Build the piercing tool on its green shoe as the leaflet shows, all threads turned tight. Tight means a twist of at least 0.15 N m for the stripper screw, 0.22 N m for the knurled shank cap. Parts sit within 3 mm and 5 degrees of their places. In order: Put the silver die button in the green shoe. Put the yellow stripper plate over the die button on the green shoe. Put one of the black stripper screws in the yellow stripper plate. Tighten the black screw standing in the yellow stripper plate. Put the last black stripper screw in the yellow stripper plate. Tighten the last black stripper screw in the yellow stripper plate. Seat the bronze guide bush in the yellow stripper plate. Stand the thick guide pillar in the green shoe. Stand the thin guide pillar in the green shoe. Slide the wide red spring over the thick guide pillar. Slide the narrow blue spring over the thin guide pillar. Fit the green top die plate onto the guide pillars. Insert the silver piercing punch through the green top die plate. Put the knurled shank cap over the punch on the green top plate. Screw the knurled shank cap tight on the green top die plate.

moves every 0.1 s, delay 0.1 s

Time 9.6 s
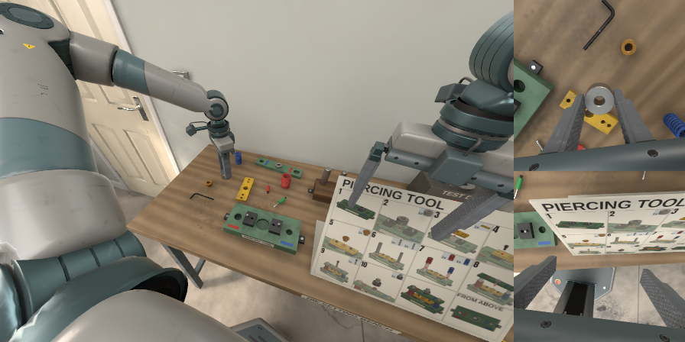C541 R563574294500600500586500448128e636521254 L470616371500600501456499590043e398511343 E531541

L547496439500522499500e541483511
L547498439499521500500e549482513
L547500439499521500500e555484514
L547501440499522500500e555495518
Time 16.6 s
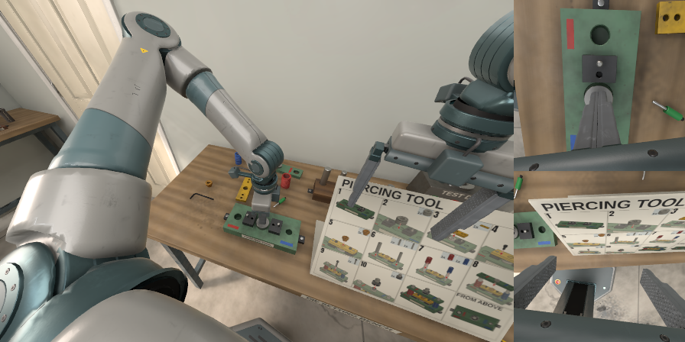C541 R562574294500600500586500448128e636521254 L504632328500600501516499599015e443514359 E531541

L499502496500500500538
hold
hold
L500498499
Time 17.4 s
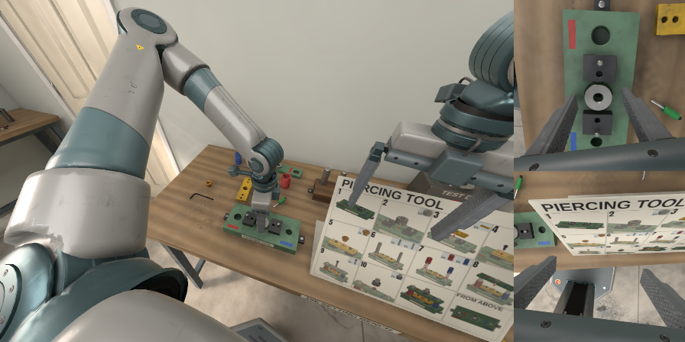C541 R562574294500600500586500448128e636521254 L503629328500600500514500599068e442512358 E531541

L483488543500460500500e458503495
L480495550500453500500e458508496
L478501554500450500500
L478503555500448500500
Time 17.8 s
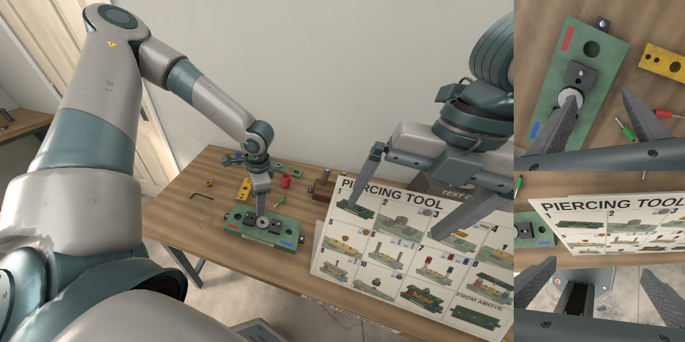C541 R562574294500600500586500448128e636521254 L498625341500600500471500596068e429511356 E531541

L478503555501448500500
L479502554501449500500
L480502551501452500500e483509499
L482502547501456500500
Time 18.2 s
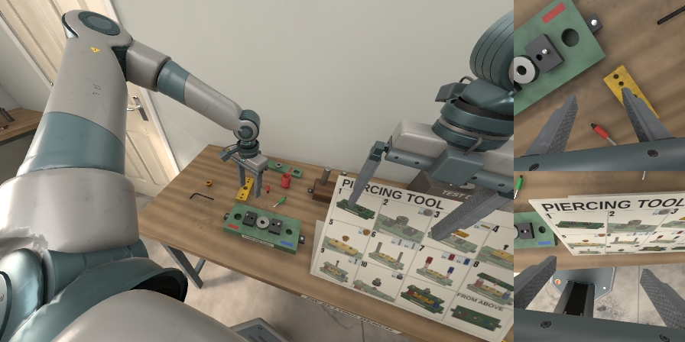C541 R562574294500600500586500448128e636521254 L492626360500600500423500564068e419513354 E531541

L485502537501465500500
L489501528501474500500
L494500515500485500500
hold
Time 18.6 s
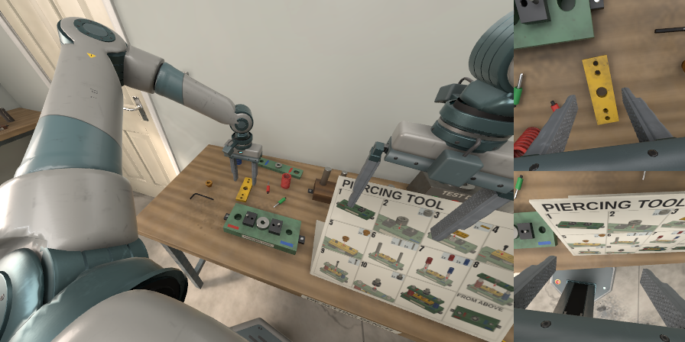C542 R562574294500600500586500448128e636521254 L487627372500600500405500530068e415516354 E531541

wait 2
L500499499
hold
L500503499
L501512499
L501523500
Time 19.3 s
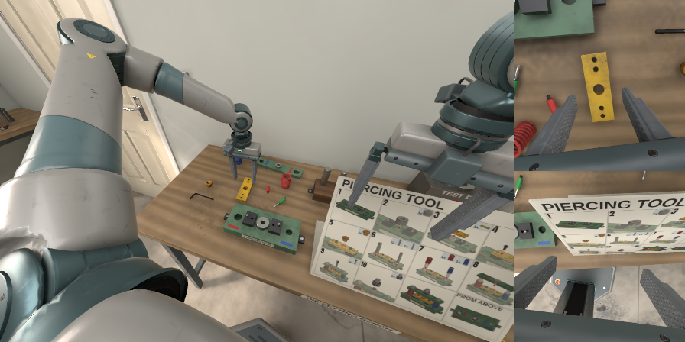C541 R562574294500600500586500448128e636521254 L487627373500600500404500526068e415516354 E531541

L501532500501501501500
L501534500
L501530499
L501521499
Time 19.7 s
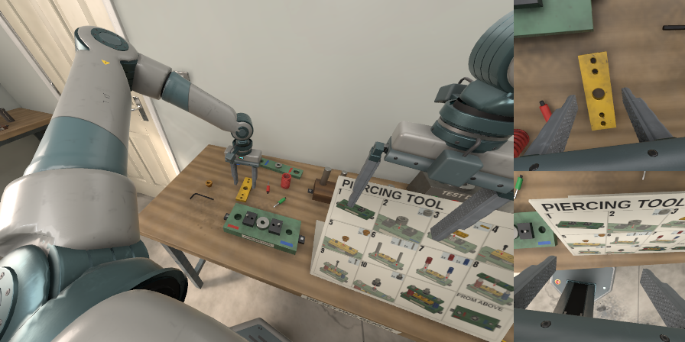C541 R562574294500600500586500448128e636521254 L487636374499600500404499527068e419520357 E531541

hold
hold
hold
hold
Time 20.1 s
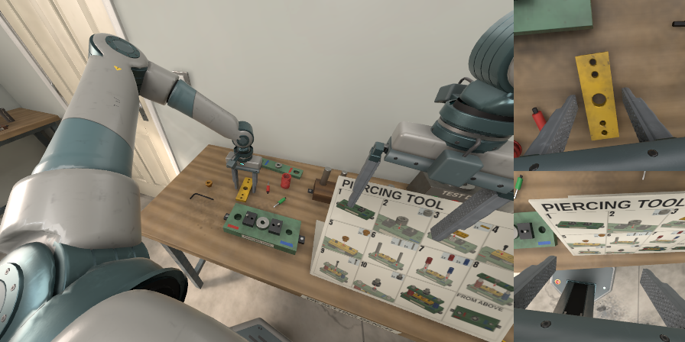C541 R562574294500600500586500448128e636521254 L487642374499600501404499527068e421522358 E531541

L500499498500500500460
L500499498500500500460
L500499498500500500460
L500499499500500500490
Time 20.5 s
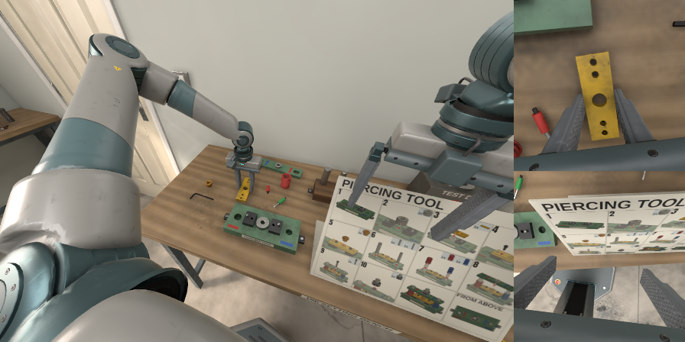C541 R562574294500600500586500448128e636521254 L487642374499600501404499527044e421522358 E531541

L500494498500500500490
L500485498500500500490
L502472493500506500500e492491494
L505459486500515499500
L509453475500527500500
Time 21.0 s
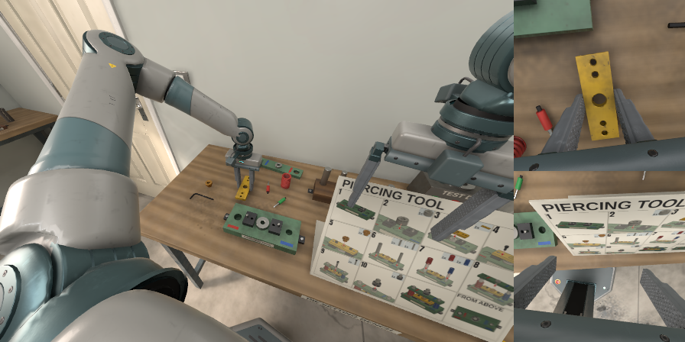C542 R562574294500600500586500448128e636521254 L487637373500600500405499530044e420521357 E531541

L513454465500538500500
L516461457500545500500
L518468452500548500500
L519476449500548500500
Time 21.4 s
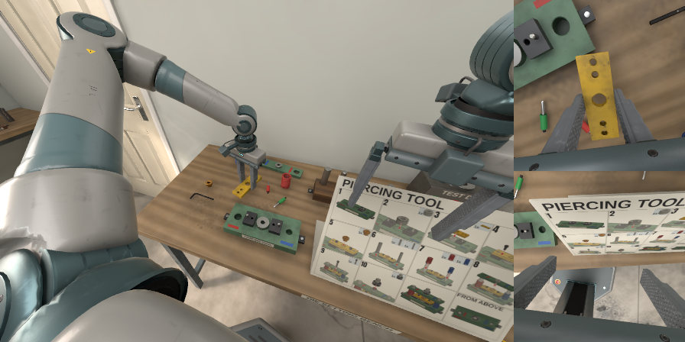C541 R562574294500600500586500448128e636521254 L491624362500600501425500566044e417514354 E531541

L520482447500548500500e520489501
L520489445500549500500e526492503
L521494443500549501500e532494506
L520499445500548501500e536496507
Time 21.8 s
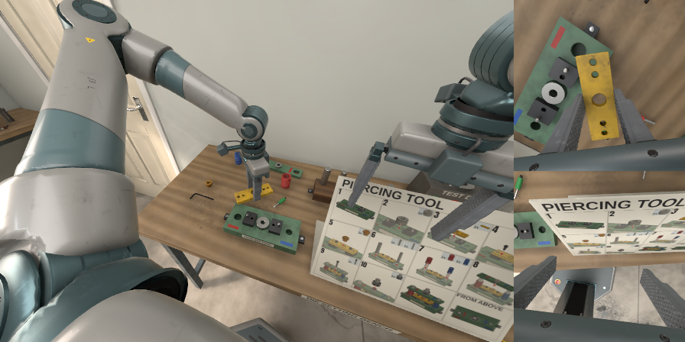C541 R562574294500600500586500448128e636521254 L497619345500600501470499596044e422509353 E531541

L518502449499545500500e538499506
L515506459499539500500
L510508470499531500500
L506508482500521500500
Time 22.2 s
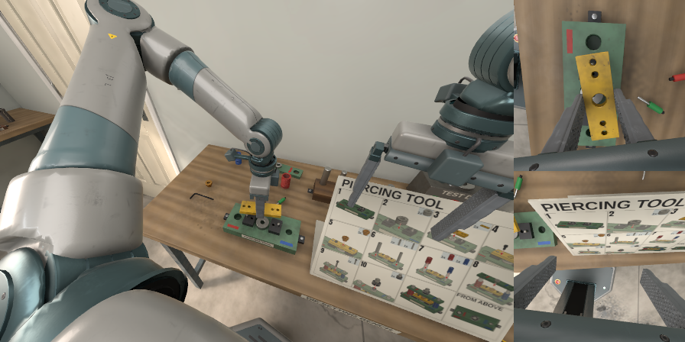C541 R562574294500600500586500448128e636521254 L503620330500600501520499598044e434508355 E531541

hold
L501501496500505500500
hold
hold
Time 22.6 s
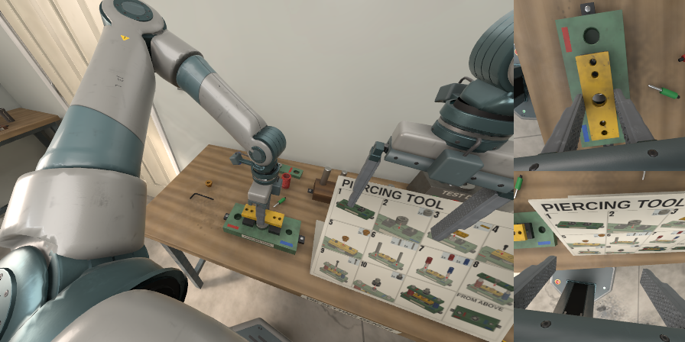C541 R562574294500600500586500448128e636521254 L504622327500600500533500594044e439509356 E531541

hold
L500505499
L500511500
L499515500
L500513500
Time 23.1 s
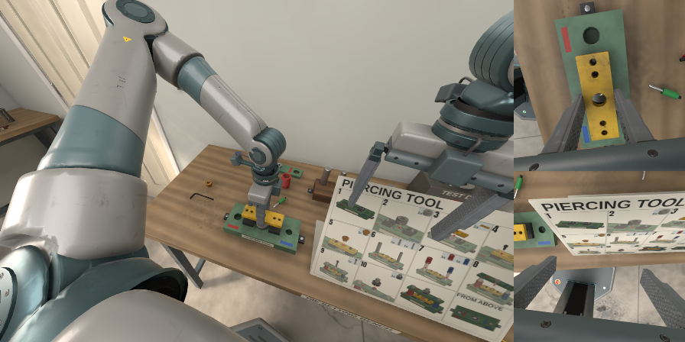C541 R562574294500600500586500448128e636521254 L504624327500600500534500594044e440509357 E531541

L499513499
L500512498
L500509498
L500504499
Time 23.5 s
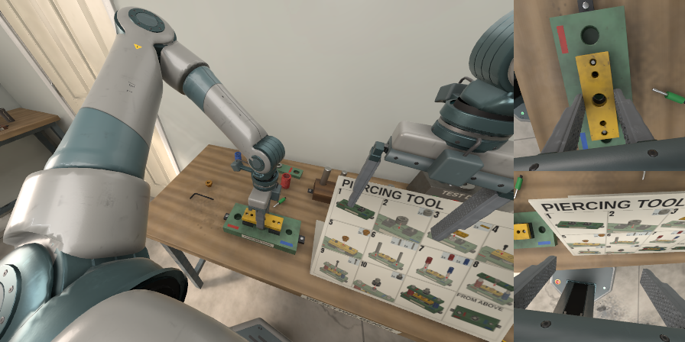C541 R562574294500600500586500448128e636521254 L504629327500600500534500594044e442513358 E531541

hold
hold
hold
Re499489494
Re498477488
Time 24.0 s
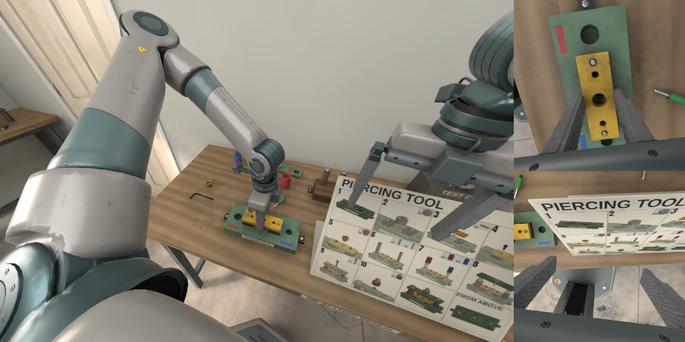C541 R562574294500600500586500448128e636521254 L504630327500600500534500594044e442513359 E531541

Re495467483 Le498506502
Re493464481
Re491463481
Re489463481
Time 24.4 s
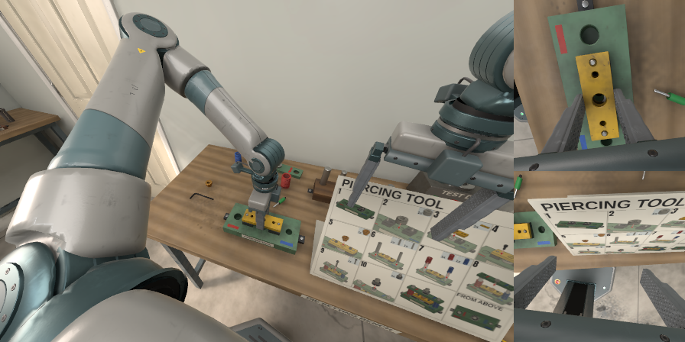C541 R562574294500600500586500448128e634512250 L504630327500600500534500594044e442514359 E531541

Re488464482
Re487466484
hold
hold
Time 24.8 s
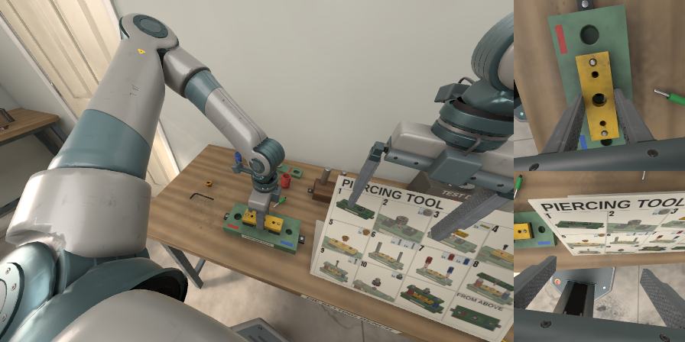C541 R562574294500600500586500448128e630500244 L504630327500600500534500594044e441515359 E531541

hold
hold
R500499499500500500460 L500501499500500500516
R500499499500500500460
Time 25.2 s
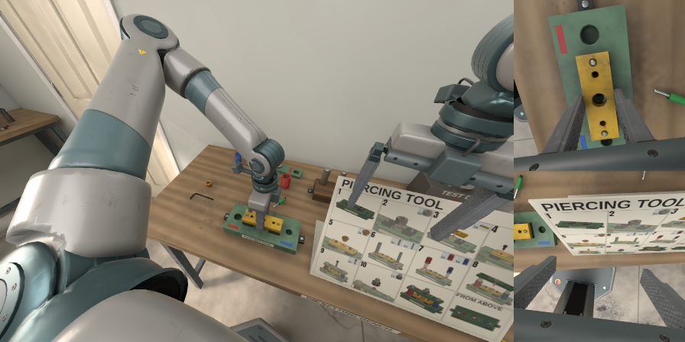C541 R562574294500600500586500448128e629497243 L504630327500600500534500594044e442515359 E531541

R500499499500500500460
R500499499500500500460
R500499498500500500460
R500499498500500500479
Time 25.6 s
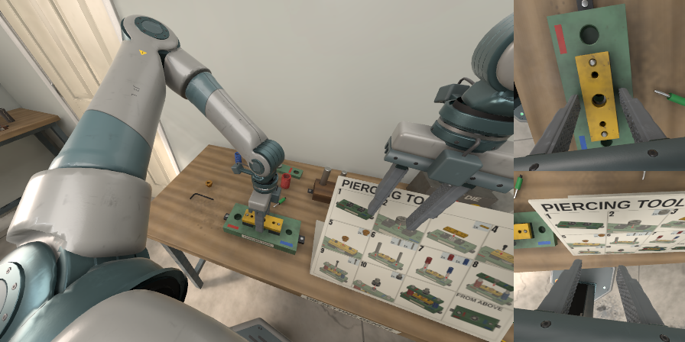C541 R563574294500600500586500448043e629497243 L504631327500600500534500594060e442515359 E531541

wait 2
L500498499
R502494504500504500500e497496499 L499490499
R506486511500510500500 L498480500
R512474522501518500500 L486472507
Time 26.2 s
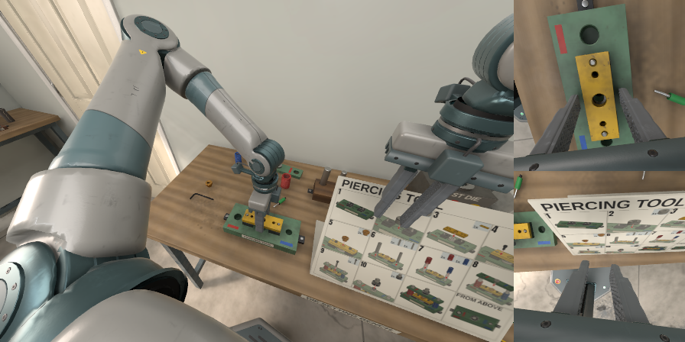C541 R563574294500600499585500448032e629497242 L504630327500600500534500594060e441515359 E531541

R517464532501526500500 L471469516
R522459541501532500500e486485503 L455474526
R525459547500536499500e482485508 L445481533
R528465552500537499500e479487514 L440488537
